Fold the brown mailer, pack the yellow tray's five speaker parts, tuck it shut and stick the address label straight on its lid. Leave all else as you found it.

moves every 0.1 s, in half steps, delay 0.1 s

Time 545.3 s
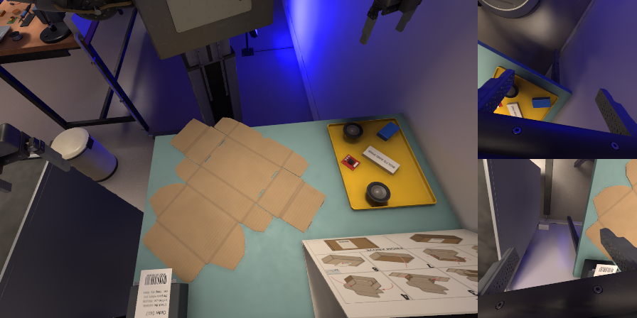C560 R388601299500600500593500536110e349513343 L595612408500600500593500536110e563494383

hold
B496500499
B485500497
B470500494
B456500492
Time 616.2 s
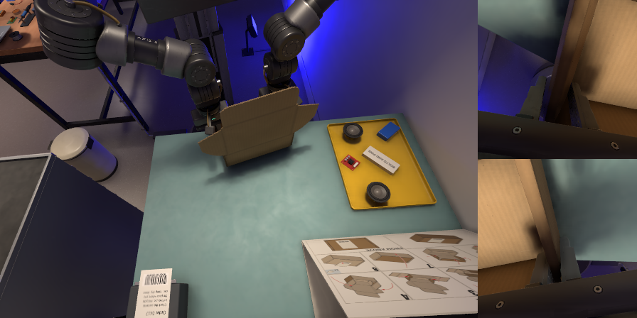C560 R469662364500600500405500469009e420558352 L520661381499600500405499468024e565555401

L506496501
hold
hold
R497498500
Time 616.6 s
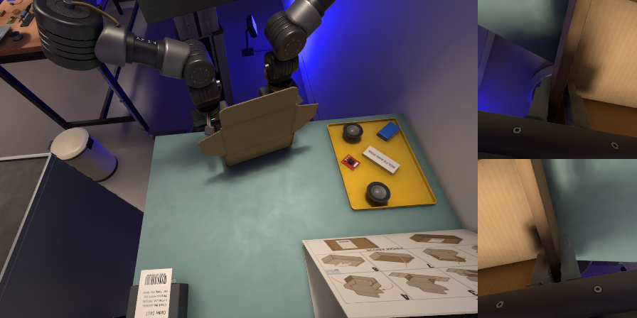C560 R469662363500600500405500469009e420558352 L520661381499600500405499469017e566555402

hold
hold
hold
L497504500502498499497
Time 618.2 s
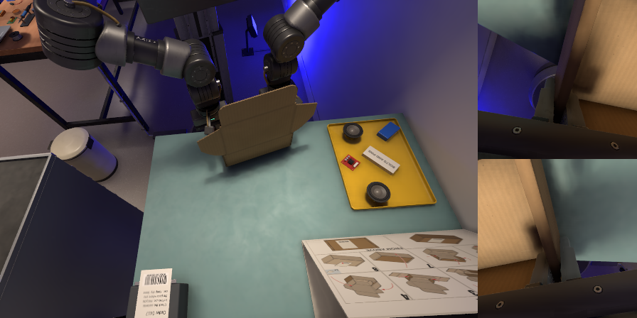C560 R469662363500600500405500468009e420558352 L521662381500600500405501468010e565556401

hold
B500500499
L499500498 B504500490
B510500474
L497500495 B517499456
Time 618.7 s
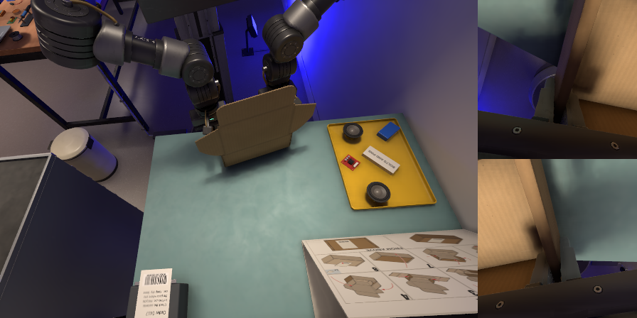C560 R466661362500600499404499472009e416558351 L518662378500600500404500471010e563556396

R497502495 B522499443
L493500493 B524499437
R496500498 L495500496500500500500 B524499439
B520499446
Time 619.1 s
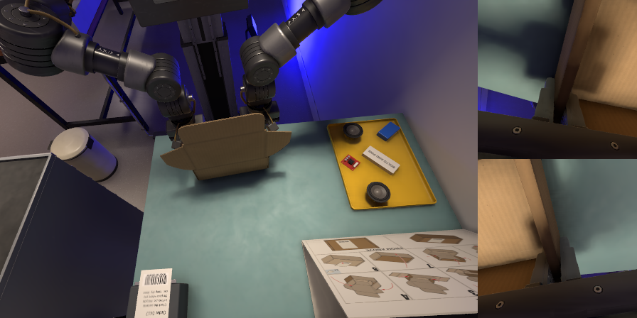C560 R446662351500600500401500489009e396558350 L501662357501600500401501489010e548556368

R503498505 B515499459
B508500478
hold
R507498503 L503498505
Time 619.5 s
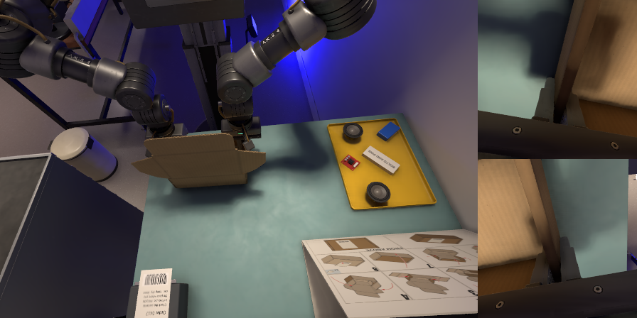C560 R437662347500600500400500497009e387558351 L492662350501600500400501496010e540556357

L502498503
hold
hold
R499500498500500500540 L499500498500500500540
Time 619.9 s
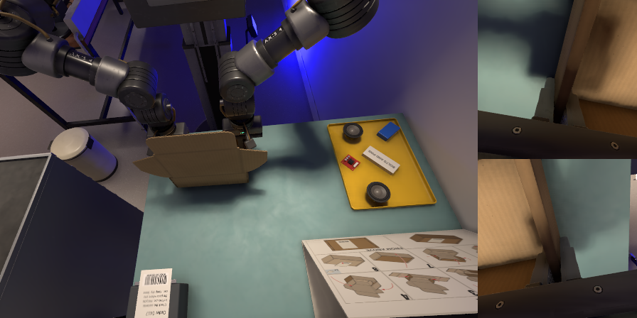C560 R438662348500600500400500496009e388558351 L493662350501600500400501496010e541556357

R500500500500500500540 L500500500500500500540
R501498502500500500540 L501500502500500500540
R500500503500500500532 L501500502500500500540
R498500501 L500500500500500500533
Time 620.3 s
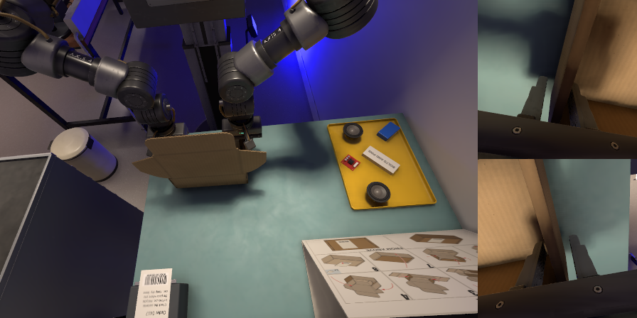C560 R438662348500600500400500496047e387558351 L493662350501600500400501496043e540556357

hold
hold
hold
R500494500 L501492502
R500474500 L500464500
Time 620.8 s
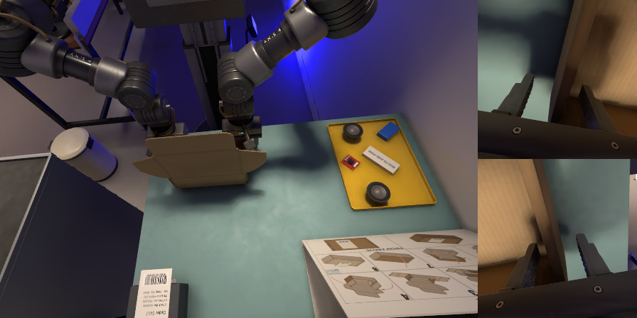C560 R438662348500600500400500496051e387558351 L493662350501600500400501496062e540556357

R497448500 L502432499
R496418501 L513400498500496500500
R487404499 L538394498500492500500
R461410493 L585430492500482500500e580442537
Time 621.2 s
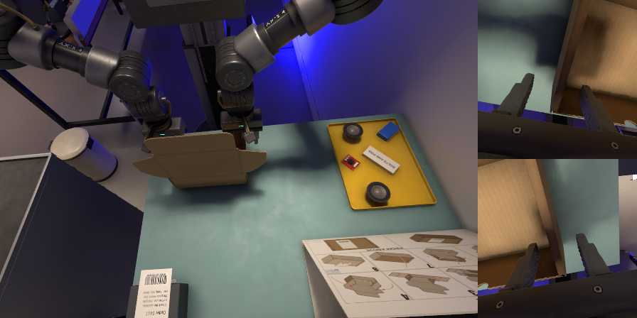C560 R437651348500600500400500496051e384548351 L494648349500600500400500495062e546543360

R431430483 L626478487500474500500
R408452474 L648506484500470500500
R406466471e413466522 L650510484500470500500
R422476479e429474521 L647510486502470499500
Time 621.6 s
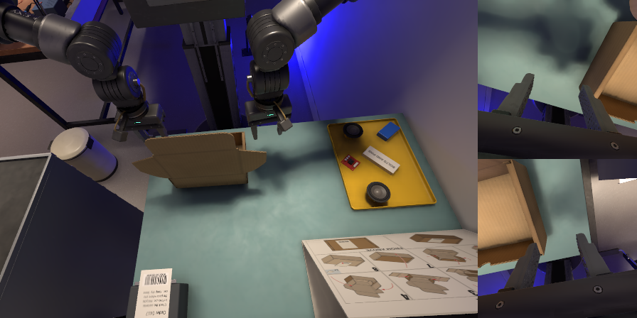C560 R423638344500600500400500496051e368539355 L518643347500600500402500478062e568541370

R444480486e451480517 L647508486502470499500e600524569
R468490493500500500500 L650508487499470498500
L650510487499470498500
L650512484500470500500
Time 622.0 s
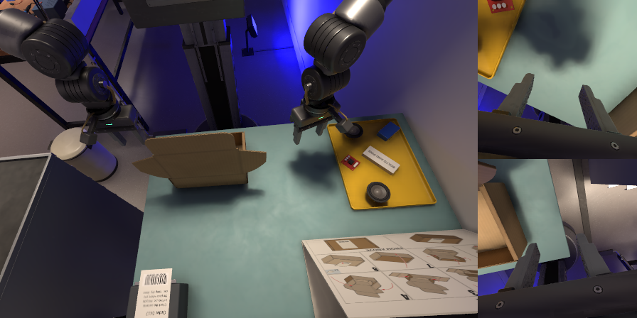C560 R413634342500600500400500496051e361536357 L547644344500600500409500459062e586546384

L648510484500470500500e556526558
L644510486499470498500
L636508487499470498500
L614506488499476498500
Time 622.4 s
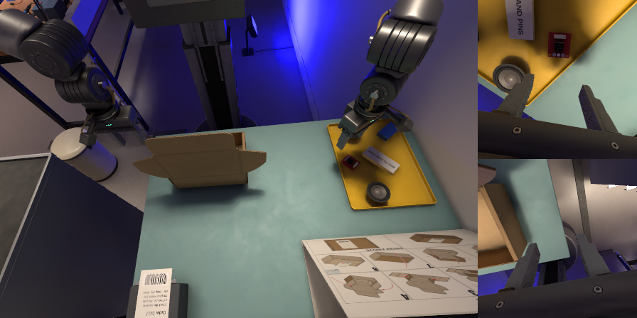C560 R413635341500600500400500496051e362536357 L576646341500600500419500441062e595550393

L582504491499484498500
L543502494499492498500
hold
hold
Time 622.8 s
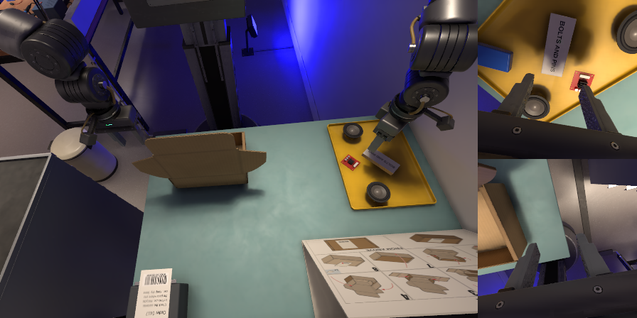C560 R414635341500600500400500496051e362536357 L590647340500600500426500433062e596552395

hold
L500504500
L504522502500498500500
L507546503
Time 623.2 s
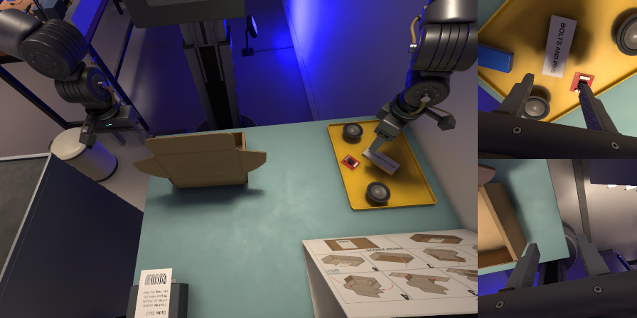C560 R413635341500600500400500496051e362536357 L590648340500600500426500433062e596552395

L508570504500496500500
L504580502
L502572503
L500552500500500500500
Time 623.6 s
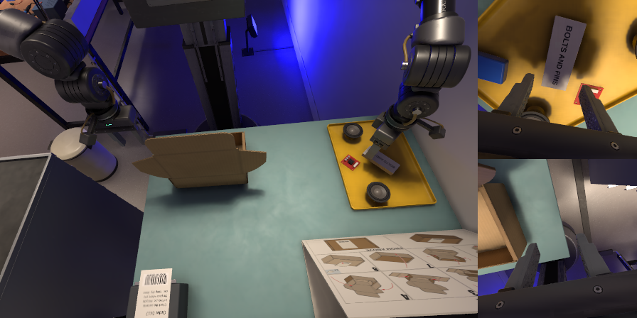C560 R414635341500600500400500496051e362536357 L591659341500600500427500431062e595558393

L500528500
hold
hold
hold
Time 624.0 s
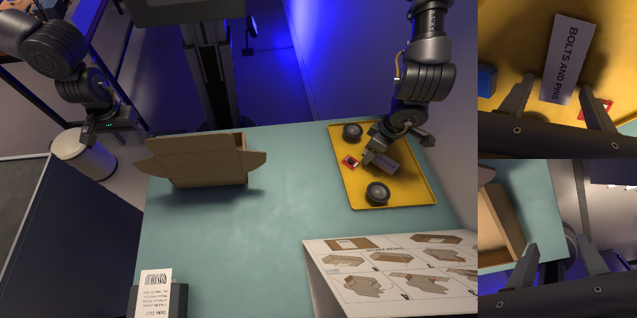C560 R413635341500600500400500496051e362536357 L591666341500600500427500431062e594563391

hold
L500500500500500500460
L500500500500500500460
L498500501500500500460
L498500501500500500460
L500500500500500500460
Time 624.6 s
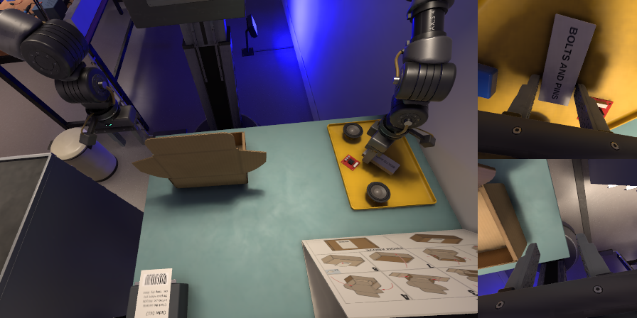C560 R413635341500600500400500496051e362536357 L591667341500600500427500431040e594562392

hold
hold
hold
L500470500
L494438502500502500500e511458512
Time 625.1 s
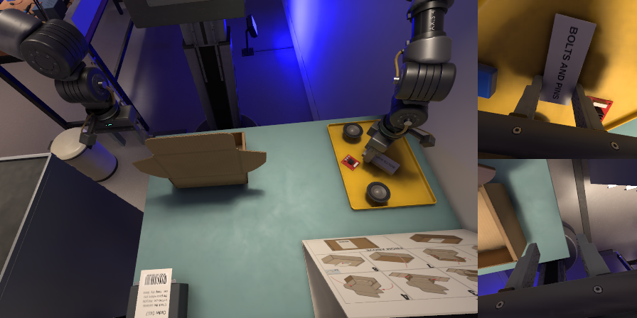C560 R414635341500600500400500496051e362537357 L591665341500600500427500431040e594562392

L465414503500506500500
L430414508500514500500
L392434510500522500500
L370460511500528500500
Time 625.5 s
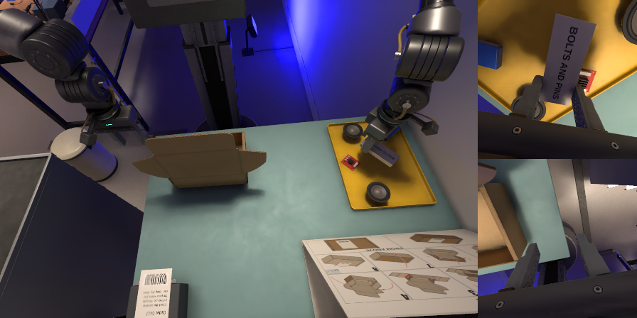C560 R414634342500600500400500496051e362537357 L580650342500600499422500438040e595552394

L356478511502530499500e464480457
R500500500 L355482510503530500500e455482446
R500500500 L354482512501528502500e448484444
L356482514501528502500e441486441
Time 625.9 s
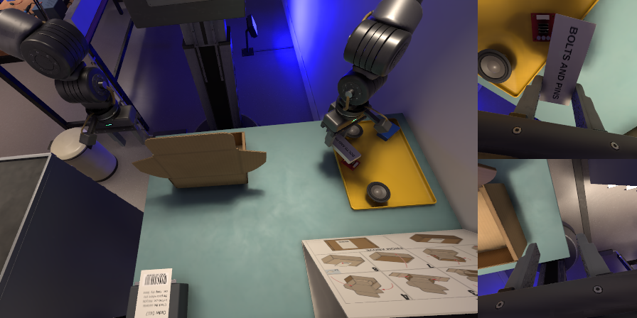C560 R414635341500600500400500496051e362536357 L552646344501600500411501454040e587549385

L357480516500530500500e431486436
L357480513500530500500e418484433
L356482511501530502500e405486432
L355484510501528502500e398488435
